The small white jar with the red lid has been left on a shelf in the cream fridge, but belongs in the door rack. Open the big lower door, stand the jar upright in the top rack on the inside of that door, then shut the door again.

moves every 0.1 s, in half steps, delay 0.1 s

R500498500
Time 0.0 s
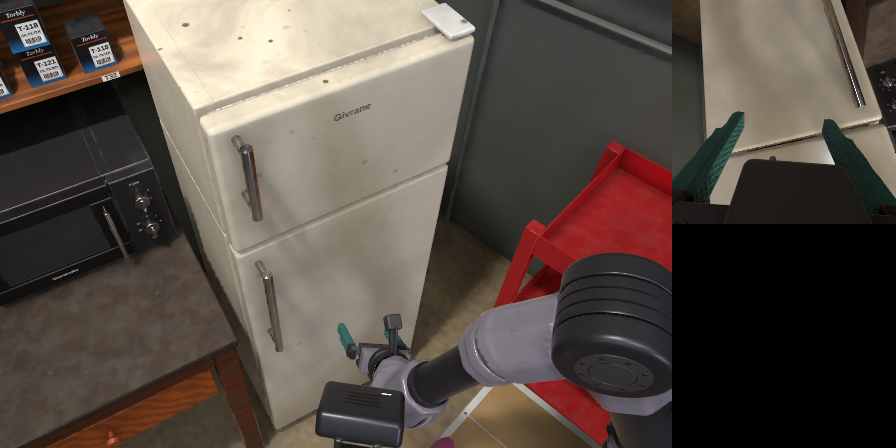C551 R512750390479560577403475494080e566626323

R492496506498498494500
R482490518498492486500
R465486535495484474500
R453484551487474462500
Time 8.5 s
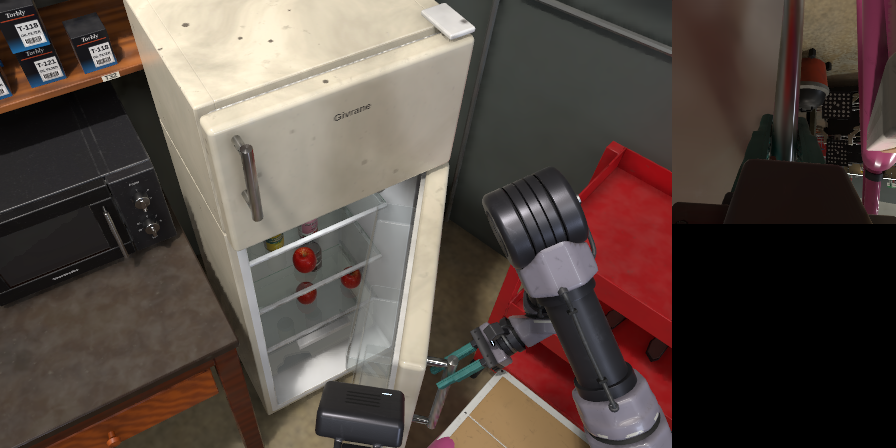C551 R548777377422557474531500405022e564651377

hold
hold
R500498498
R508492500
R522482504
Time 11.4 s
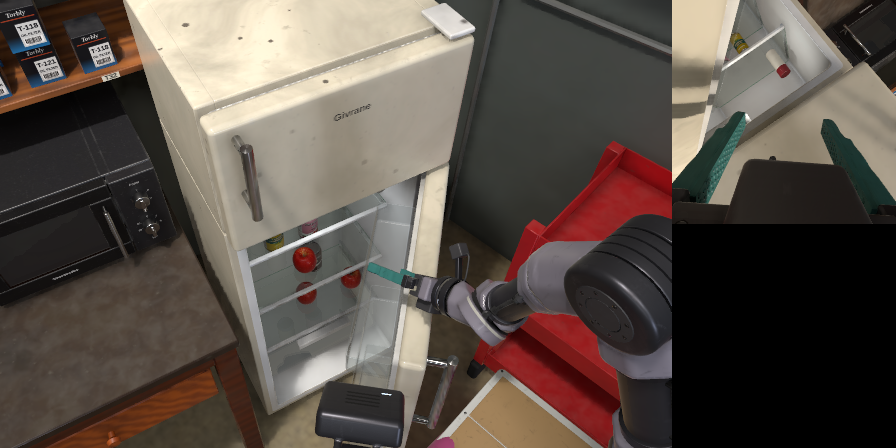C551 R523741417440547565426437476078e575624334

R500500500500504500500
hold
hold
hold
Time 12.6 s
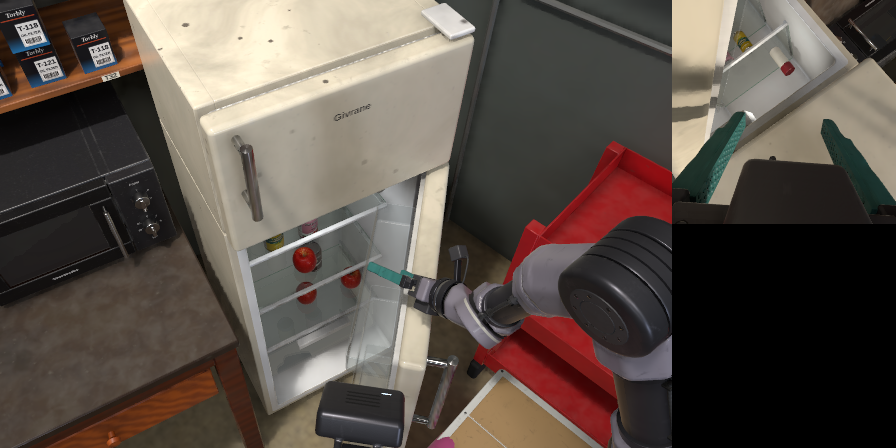C551 R523741417441547566425437478078e573625334

R464498503480524524500
R454500507471532531500
R448500509469538537500e470510491
R446502511469540539500e464514493
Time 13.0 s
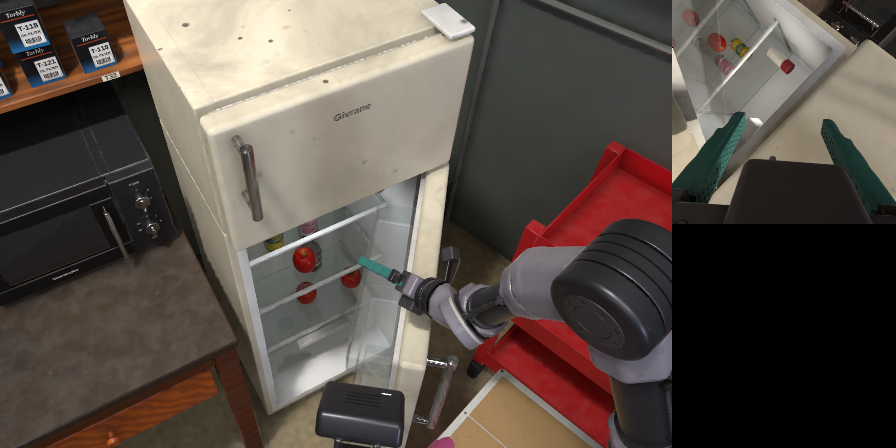C551 R517741418444547568434425498078e571625333

R444506511471538539500e462516497
R446508515471538541500
R446510515473538543500
R448512517475538546500
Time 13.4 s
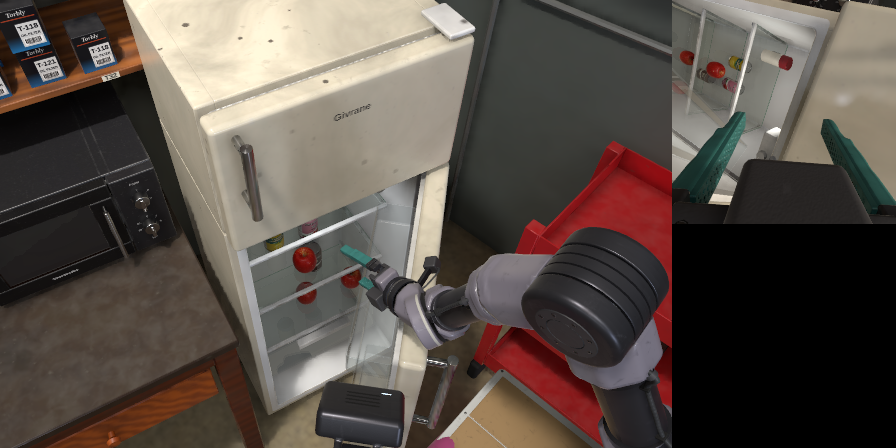C551 R505742421450547573462413531078e563629333

R448516519477536548500
R450520523477534548500
R451524525477532550500
R453526529479530552500
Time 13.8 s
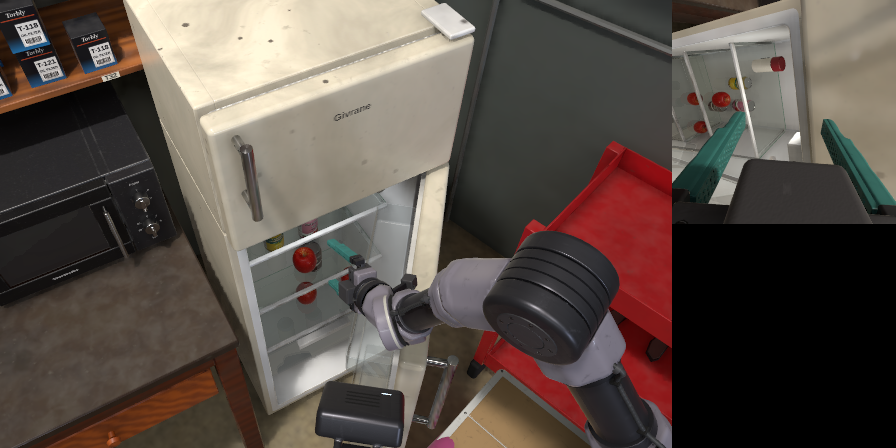C551 R495746426455545577502414551078e554635337

R455528531481528554500
R459530533481528554500
R463534533481524556500
R465536535479522556500
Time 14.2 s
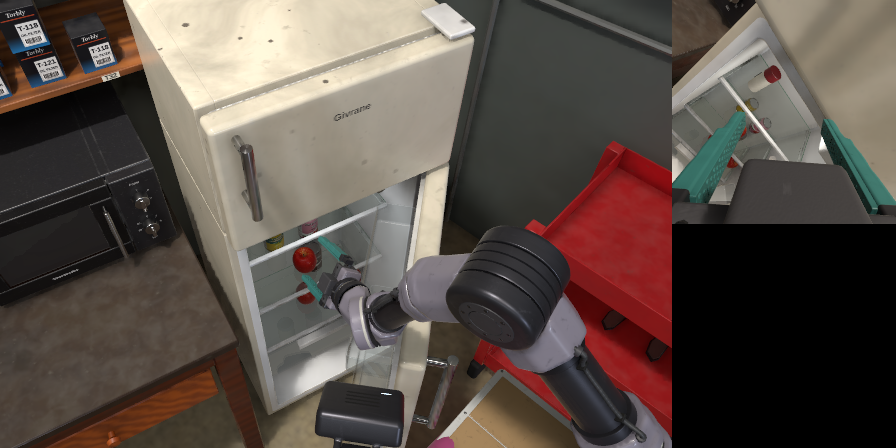C551 R486752432456539581544431557078e547643345

R467538537479520558500
R467536539479518558500
R471538539477516558500
R471538543477512556500
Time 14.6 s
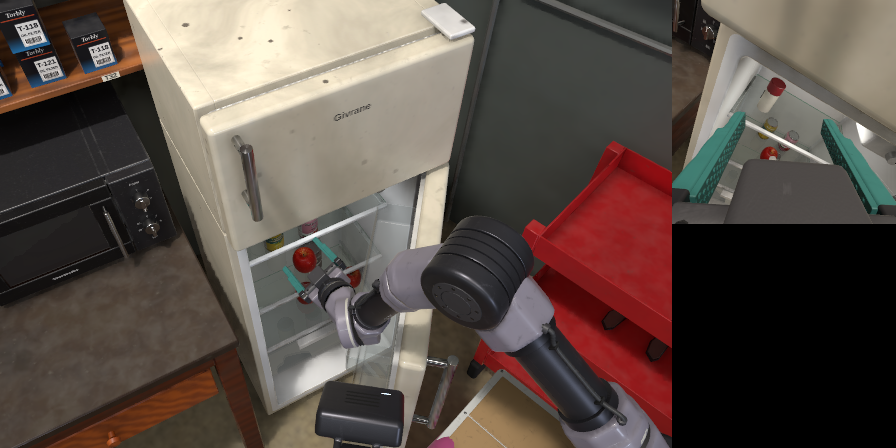C551 R479760440454533582574464556078e542653358

R467546553481506546500
R463554565487498532500
R457558573494490516500e493580566
R454560581498484506500e493584562
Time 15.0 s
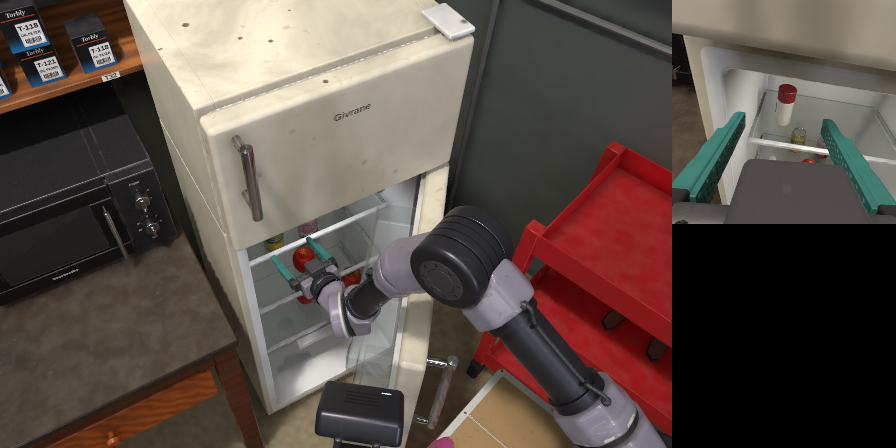C551 R472770452448528581584497555078e542666372

R454558583500482500500
R456556585498482498500
R456554587498484496500
R460552589496486496500
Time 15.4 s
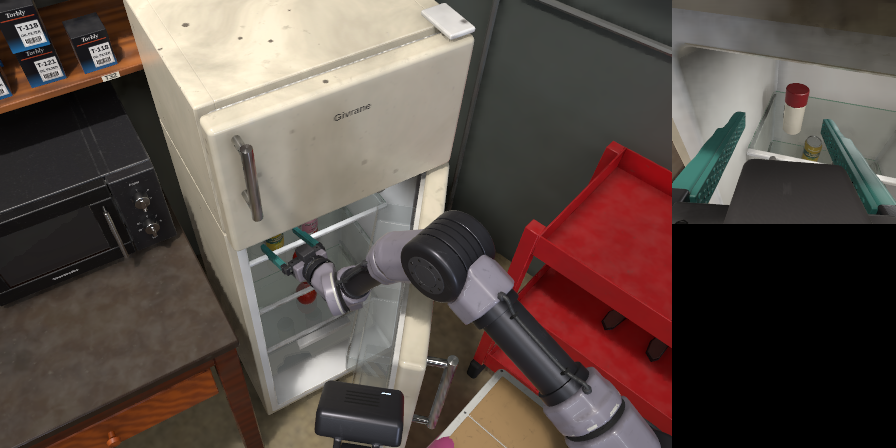C551 R462782469439528574578500563078e541684385

R462548589496488496500
R466540585498492496500
R475530568500496496500
R483520544
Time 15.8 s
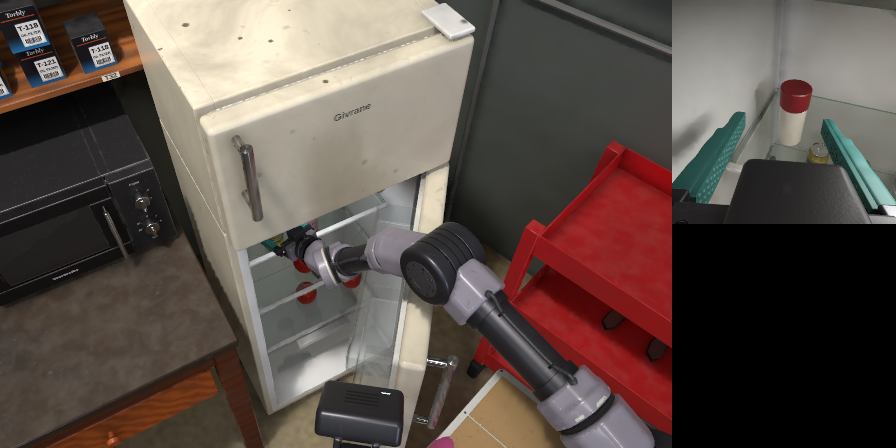C551 R455793488435531569573501569078e543704394

R494508522
hold
hold
R500496498
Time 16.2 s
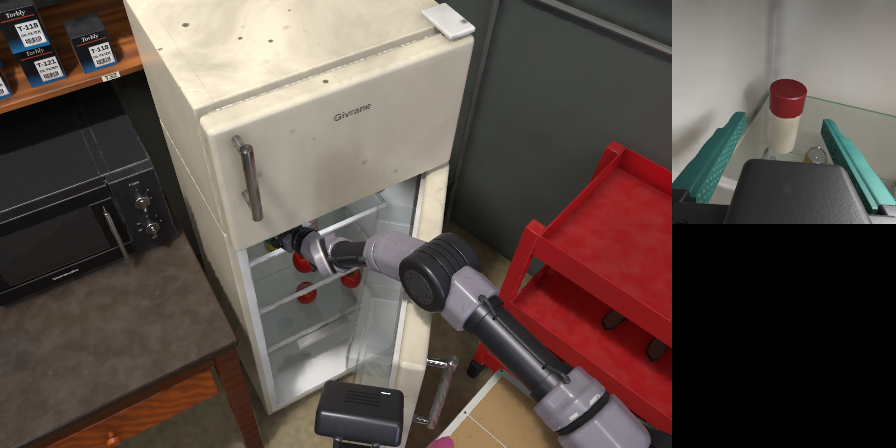C551 R453796494435532569572500569078e543712396

R498496500
R490500510500502500500
R482506522500504500500
R473508529500504500500
R471504531500504500500
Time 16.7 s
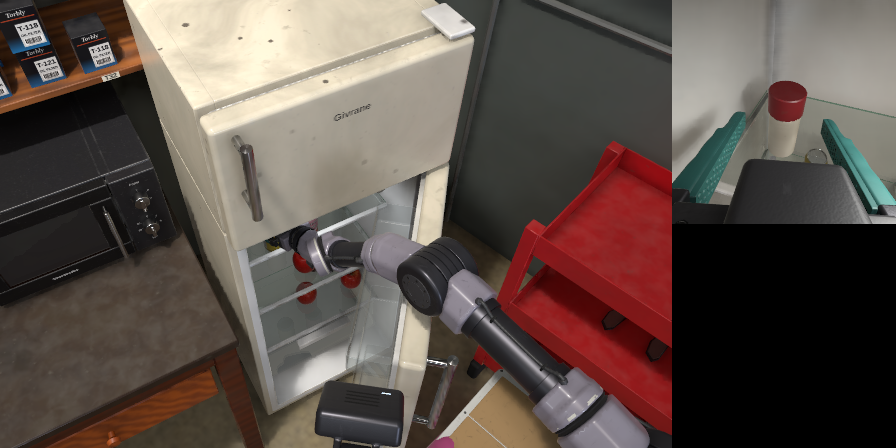C551 R451797497435532569573500568078e542716395

R473500525
R482498520500502500500
R486496516
R488496512
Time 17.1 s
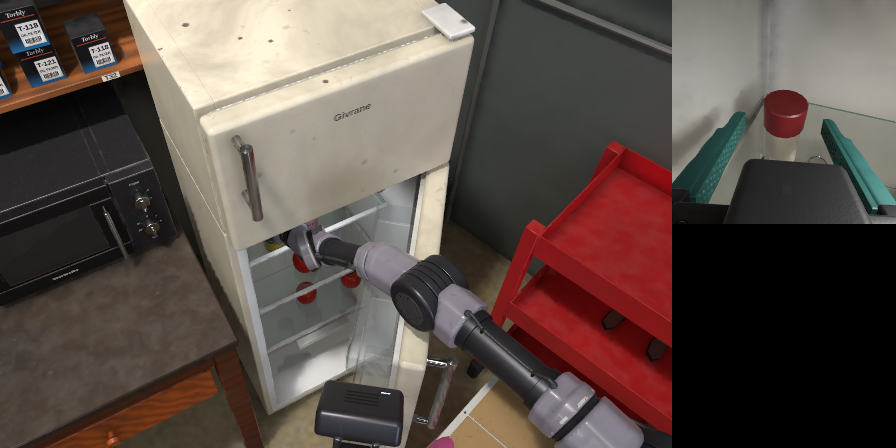C551 R446798503437532571575500567078e541727395

R490496510
R492498510
hold
R498496500
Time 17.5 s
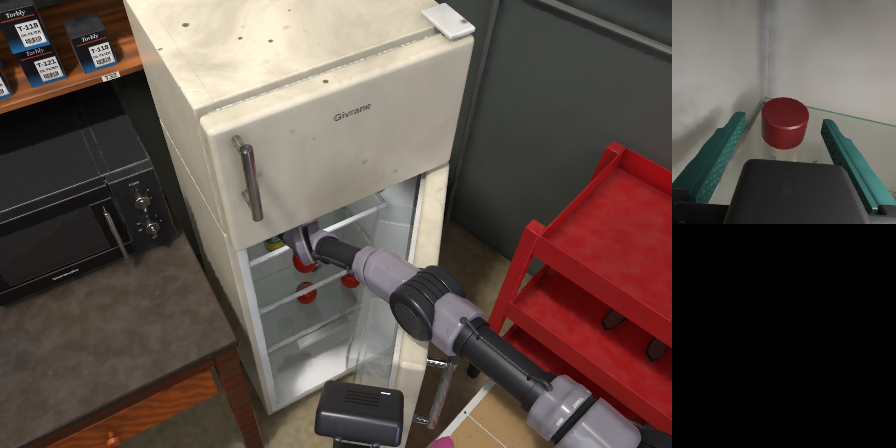C551 R443798505437532571575500567078e541735394

R500494498
hold
hold
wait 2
R502496496
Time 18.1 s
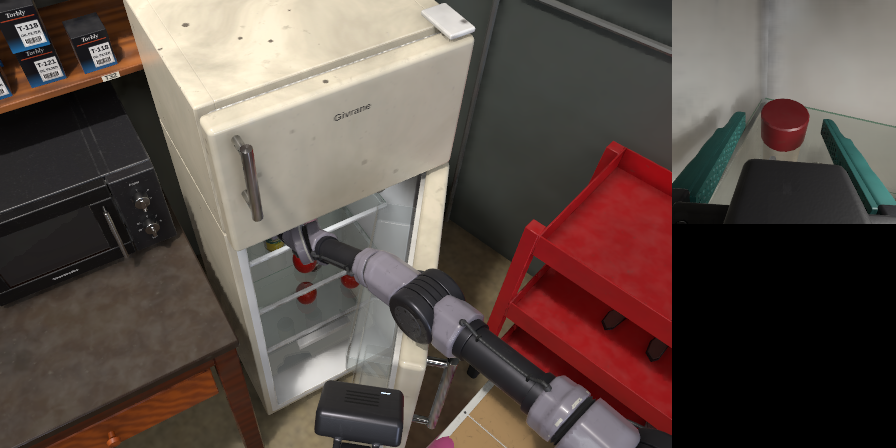C551 R443798506437532571575500567078e541736394

hold
hold
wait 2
R500498498500500500497
hold
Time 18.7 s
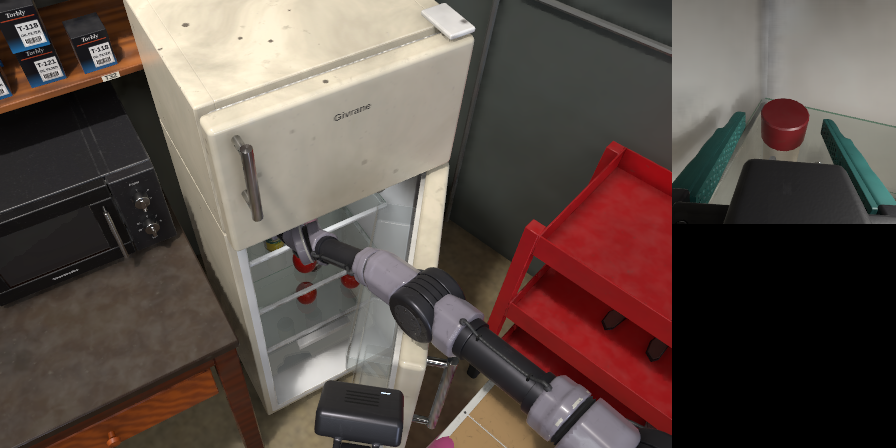C551 R443797506437532571575500567078e541735394

R502498500
R502496498500500500497
hold
R500496498502500500497
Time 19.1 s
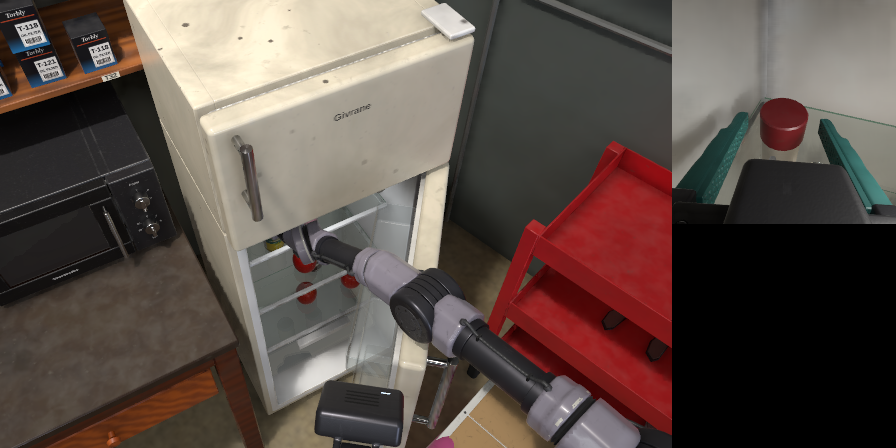C551 R443798506437532571575500566072e541736394

R500498498
R500498498500500500497
hold
R502496498500500500497
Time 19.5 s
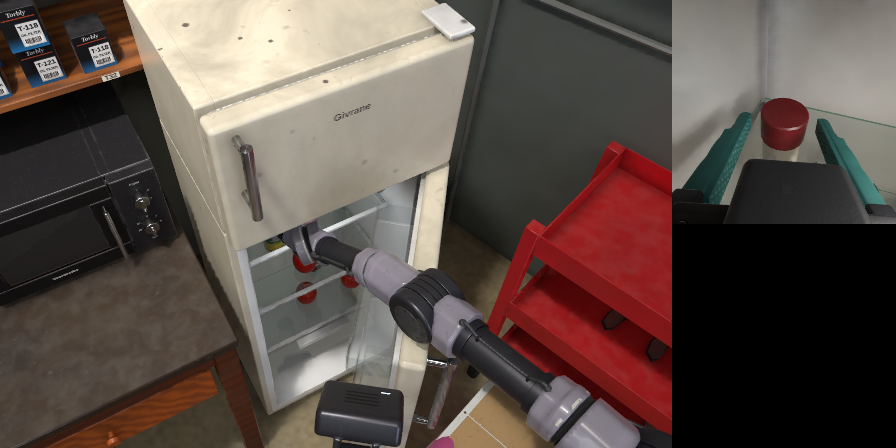C551 R443798506437532571575500567066e541736394

hold
R500496498500500500497
hold
R500498498500500500497
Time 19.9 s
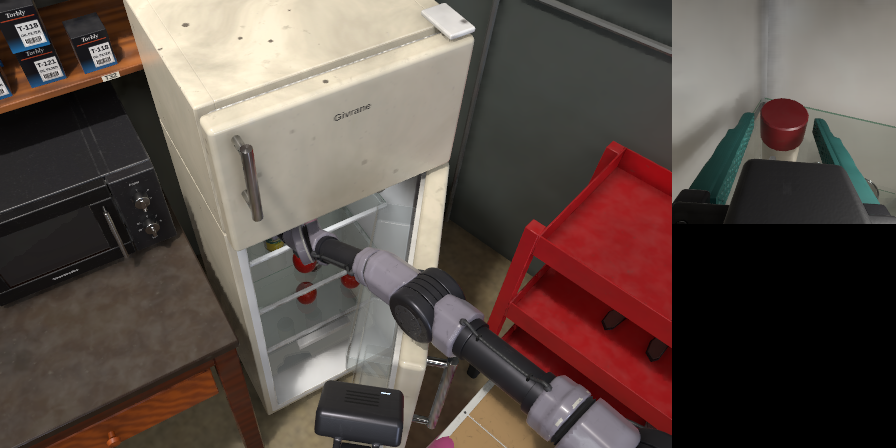C551 R443797506437532571575500567060e541736394

hold
R500496498500500500497
hold
R502496498500500500497
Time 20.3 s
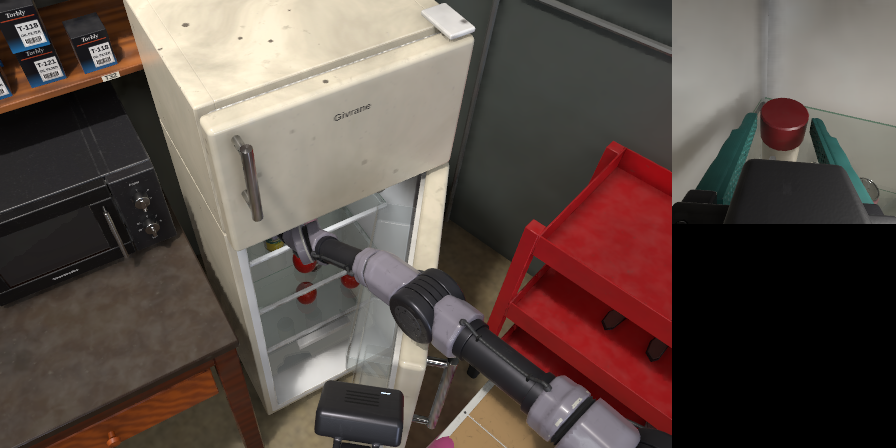C551 R443798506437532571575500566054e541736394

hold
R500498498502500500497
hold
R500498496500500500497
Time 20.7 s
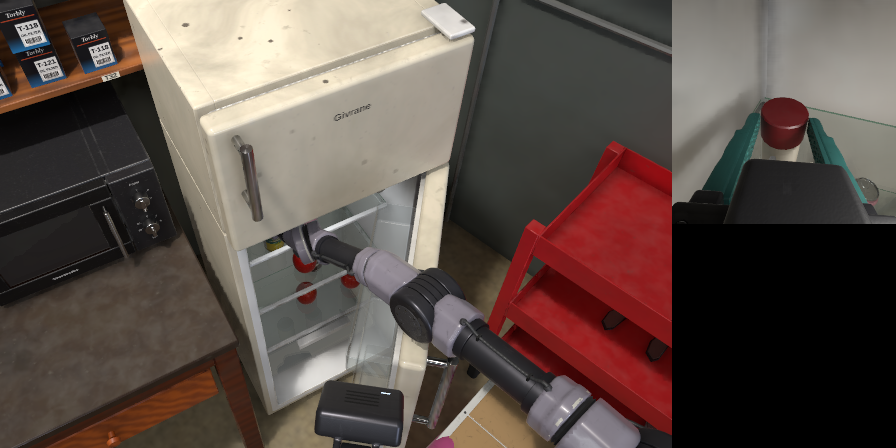C551 R443798506437532571575500566048e541736394

hold
hold
hold
hold
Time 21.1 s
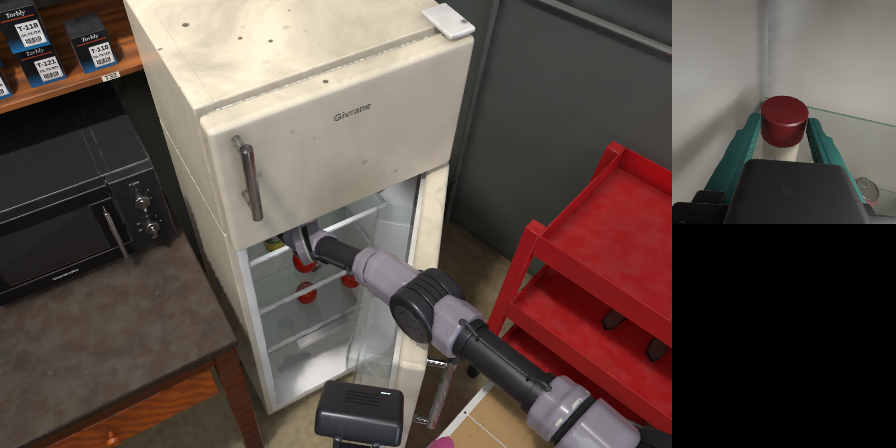C551 R443798506437532571575500566047e541736394

hold
R502492496
R506490492
R510488488
R514488482
R521490474
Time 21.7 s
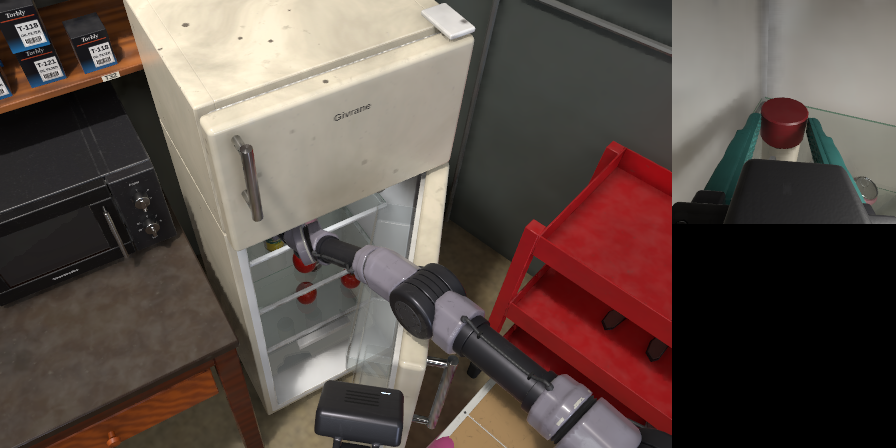C551 R444797505437532571575500566047e541731394

R527492469
R531496465
R531498465
R523500472
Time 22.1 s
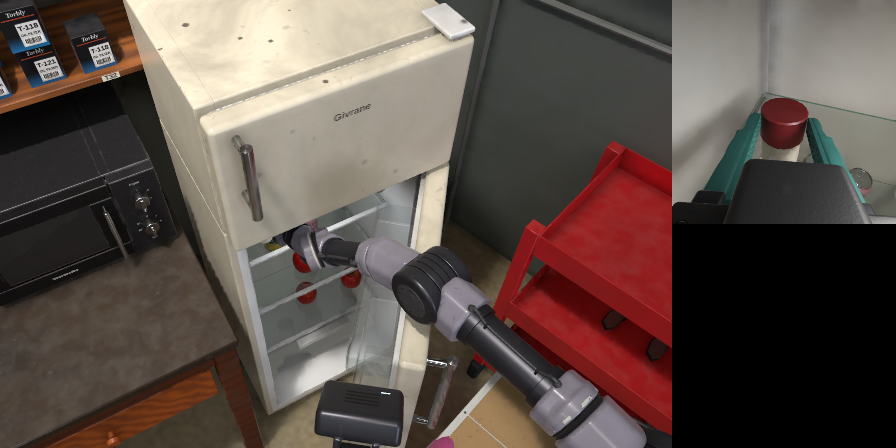C551 R449796499437532571575500566047e541718395

R516502480
R510504486
R506502492
R502502496
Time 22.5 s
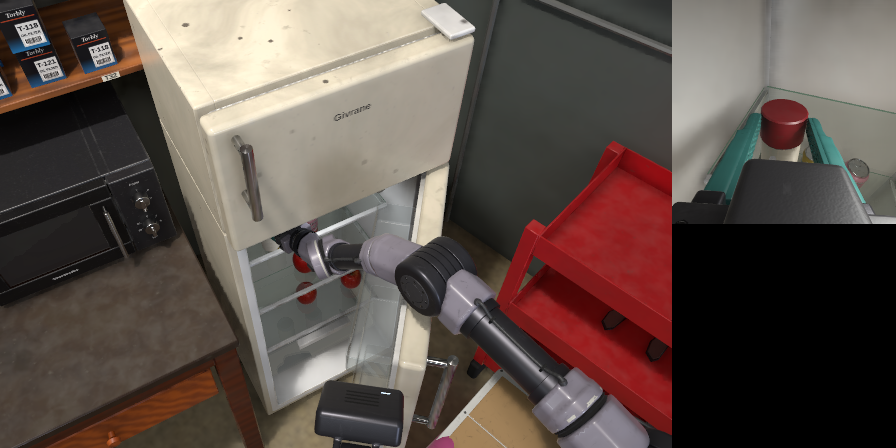C551 R453797495437532571575500566047e542713395

hold
hold
R502502498500500500530
hold
hold
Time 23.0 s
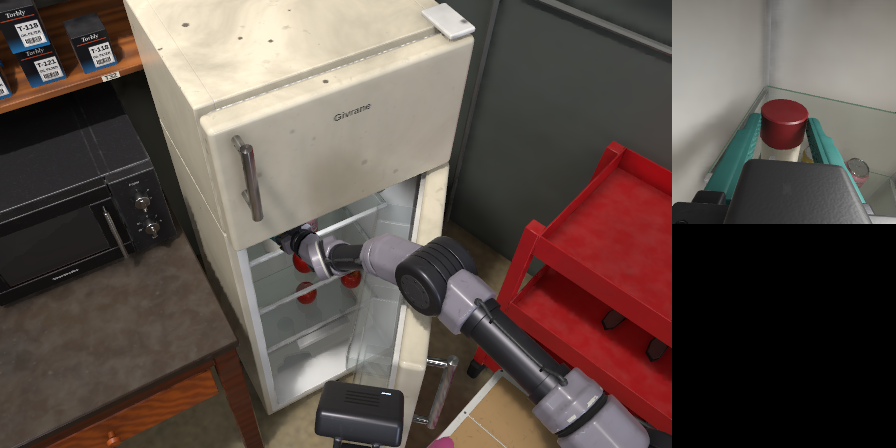C551 R453797495437532571575500567047e542713395

hold
hold
hold
R500496496
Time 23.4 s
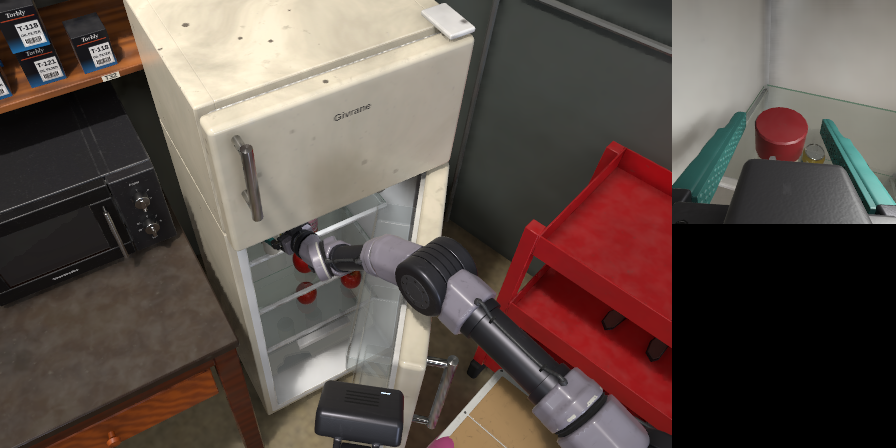C551 R453798495437532571575500566077e542713395

hold
hold
hold
R500504500498504498504
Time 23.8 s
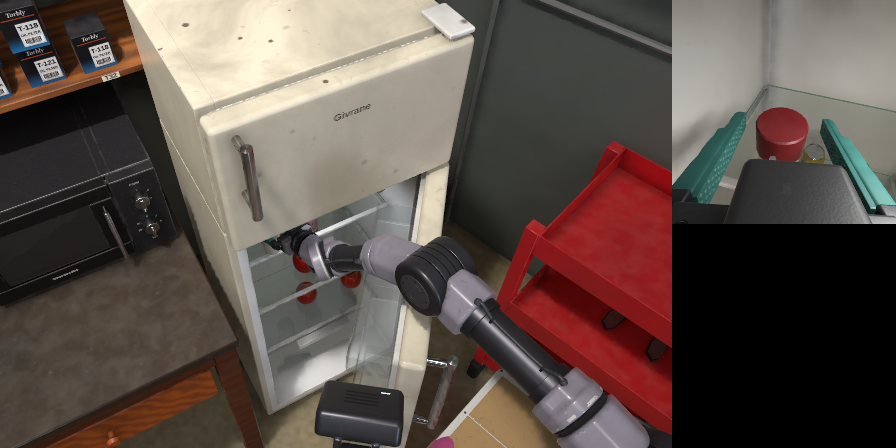C551 R453798494437532571575500566077e542713395

R500512500494510494500
R498522500488516490500
R498526502486518490500
R496522504488516492500
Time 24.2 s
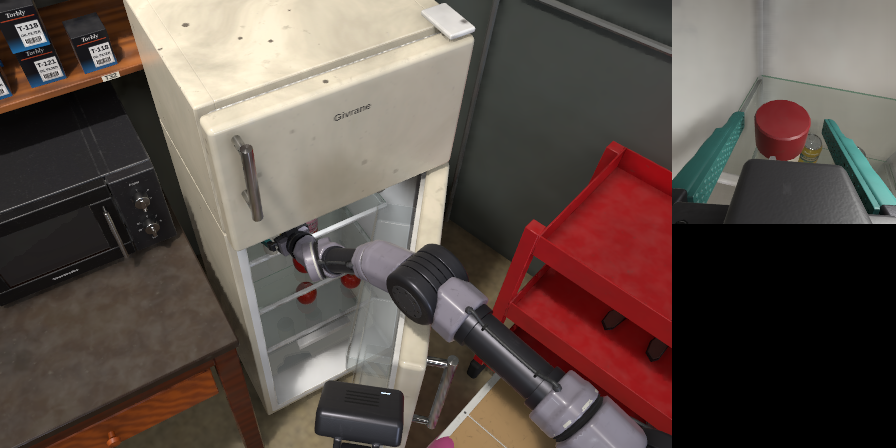C551 R453801495444539573579500561080e538714392

R494516506492512494500
R494504502
hold
hold
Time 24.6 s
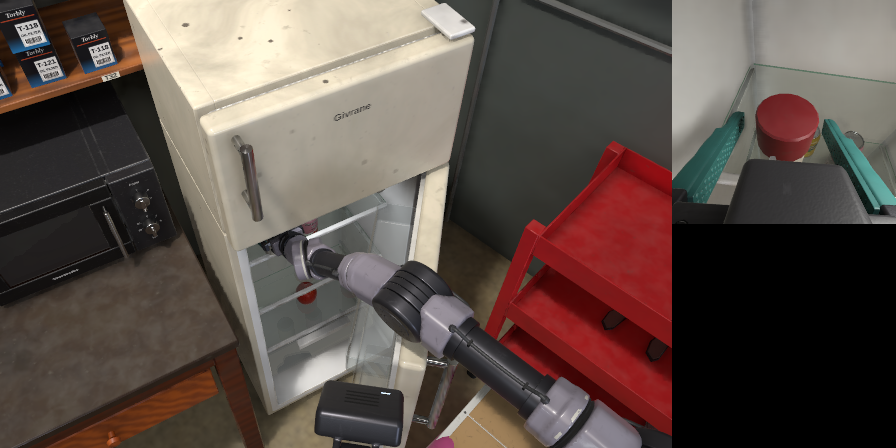C551 R452804496450544575583500555080e532719386

R500498498500500500460
R500498498500500500460
R500498498500500500460
hold
hold
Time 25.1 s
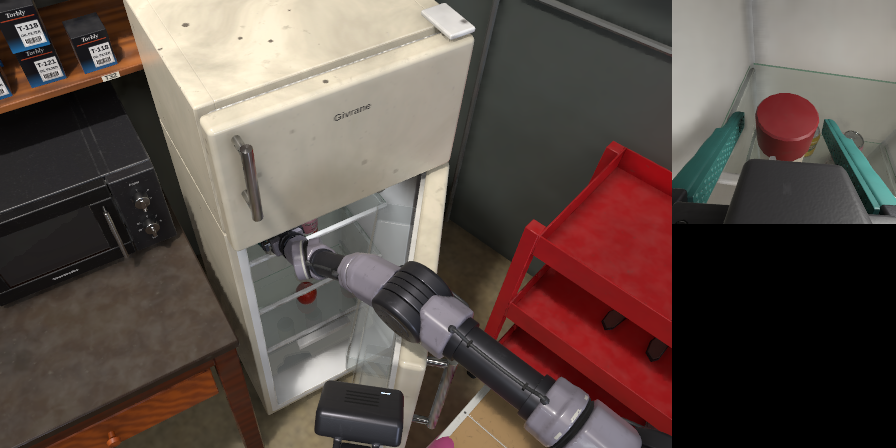C551 R452805496450544575583500555080e532720386

R502496498500500500460
R502496498500500500490
R502496498500500500490
R500496498500500500490
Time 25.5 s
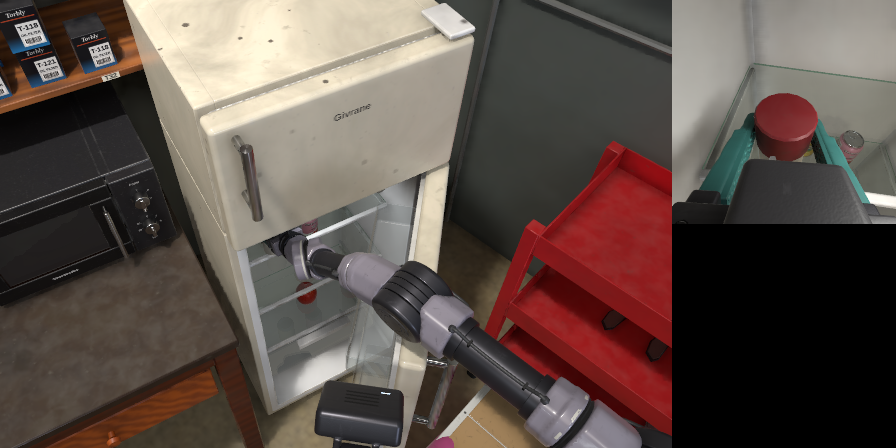C551 R452804496450545575583500555051e532719386

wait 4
R510486488502502500500
R523474474502504500500
R535466459502508502500
R545466449502512502500e481422462
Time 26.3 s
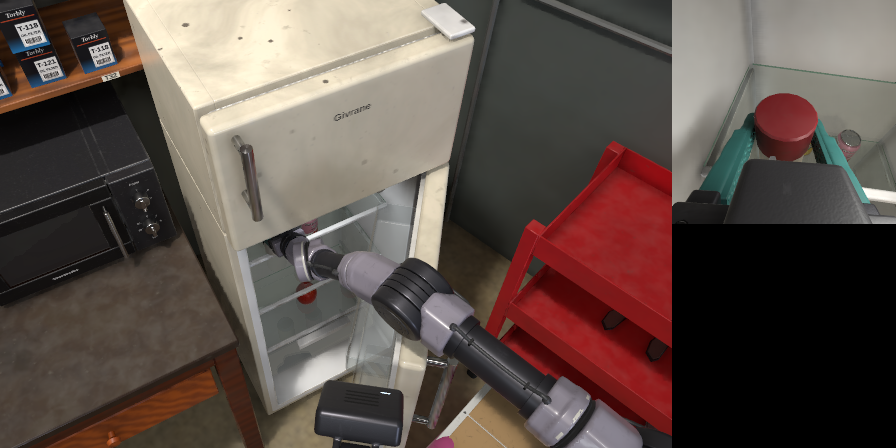C551 R454802494451544576584500554051e531714385

R557464437504516502500
R569460429504522502500
R576458425504526500500
R576458423502530500500
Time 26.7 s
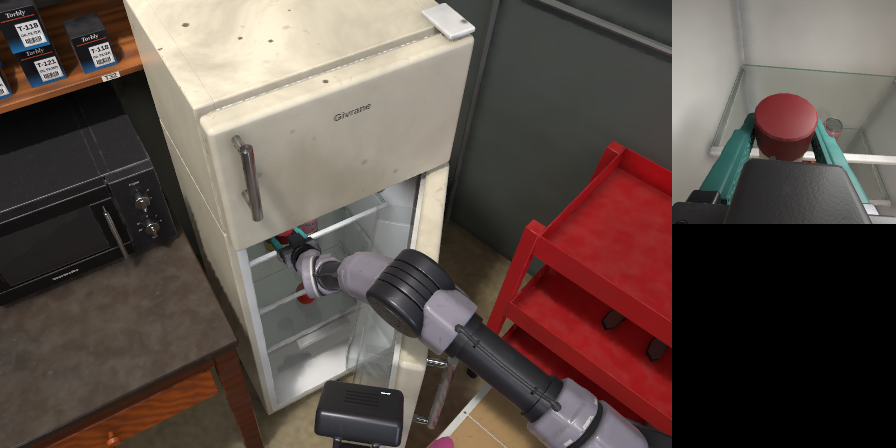C551 R465796482459542581589500545051e528697376

R574454425502534500500
R572450425500538500500
R567440429500540498500
R563432433498540498500
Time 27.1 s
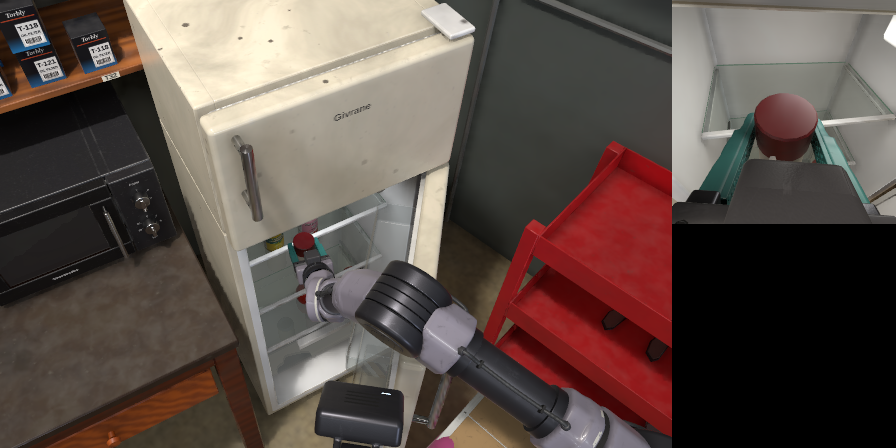C551 R479787467477541588597500525051e523683360

R559422439498540500500
R557416445498540500500
R561416453498540500500
R563420463498540500500
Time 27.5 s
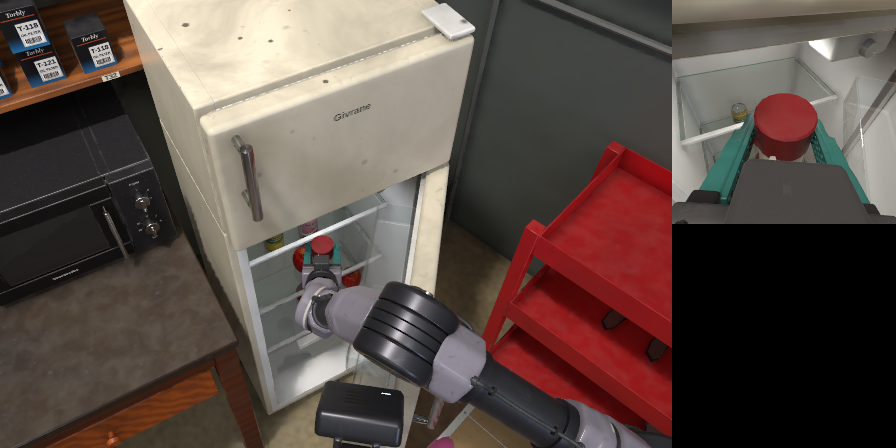C551 R492772455501542591600500498051e522670344

R567428475498540500500
R566440483498540500500
R568452489498540500500
R568462495500542500500
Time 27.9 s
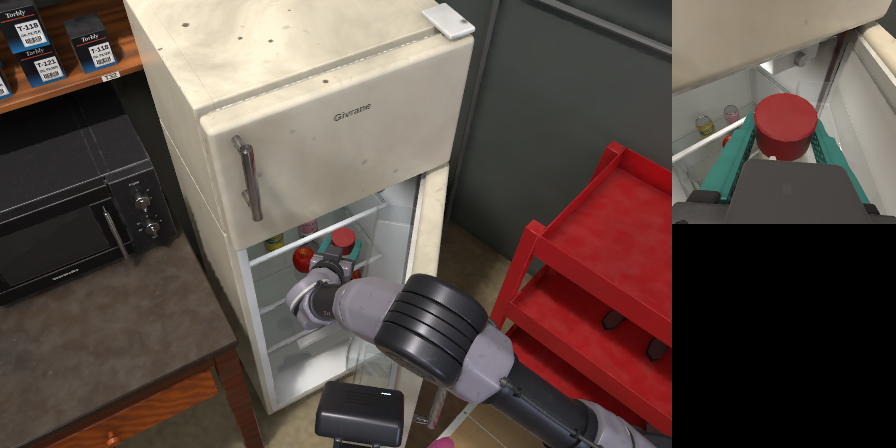C551 R505758449526544586596500472051e529660340

R570472499500542500500
R568484501500540500500
R566502501500538500500
R560518503500534500500
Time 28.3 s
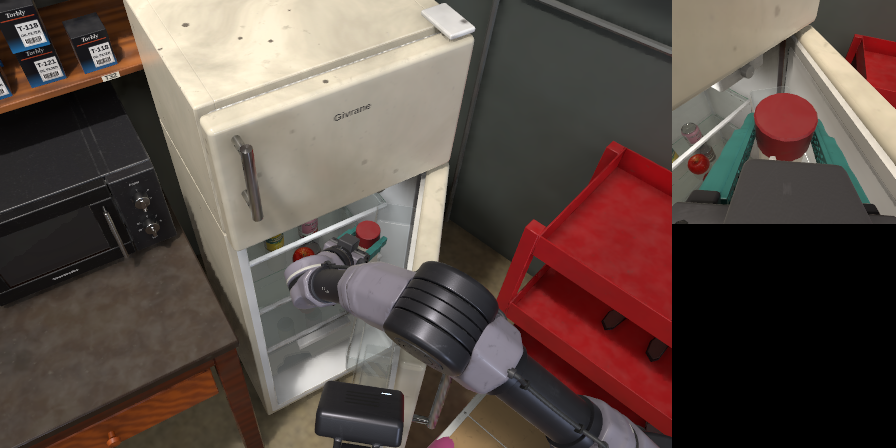C551 R519753448549544575584500446051e531658344

R540530501500524500500e482534518
R520534500500512500500
R506522498
hold
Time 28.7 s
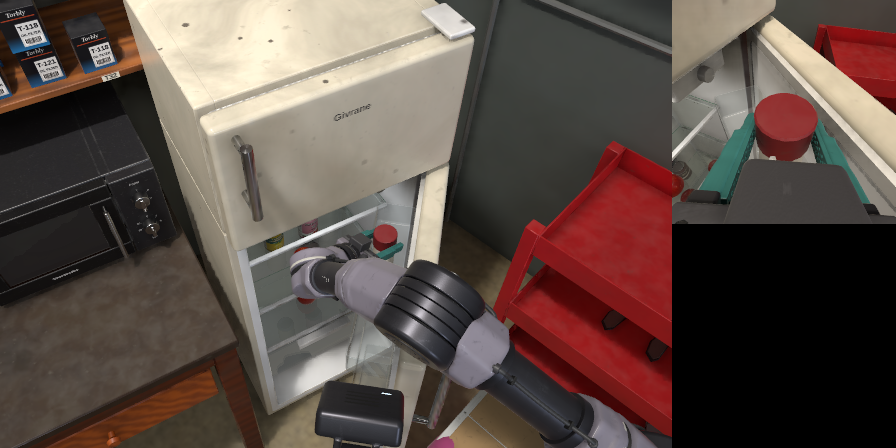C551 R527758449561544566574500432051e528664347

hold
R500512498
R500530498
R498548498
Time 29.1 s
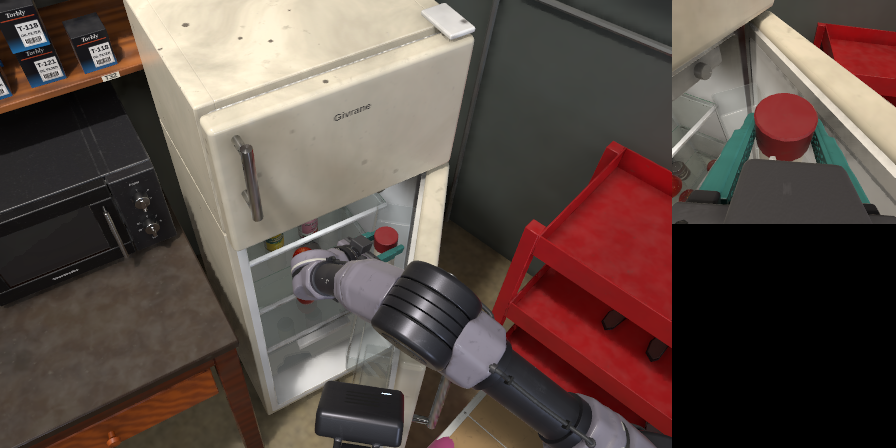C551 R528760449561544566573500432051e527665348

R498556496
R498560496
R500558496e478542504
R500548498500500502500
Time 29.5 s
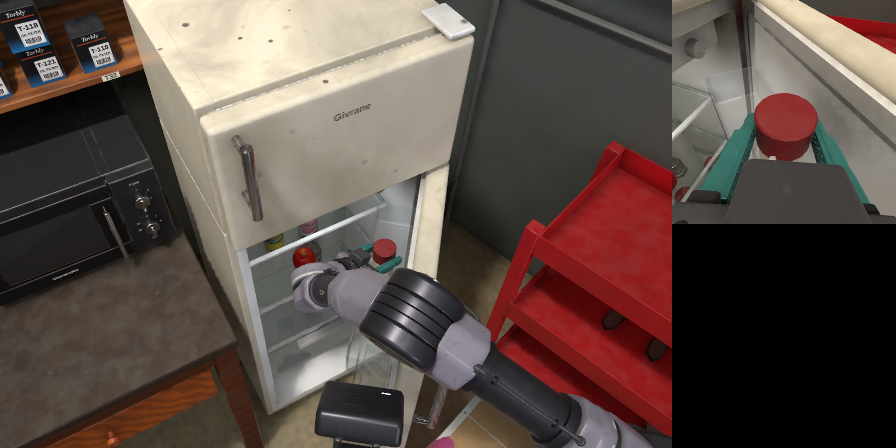C551 R528771449561544566573499432051e524672350

R500534498
R500516498
hold
hold
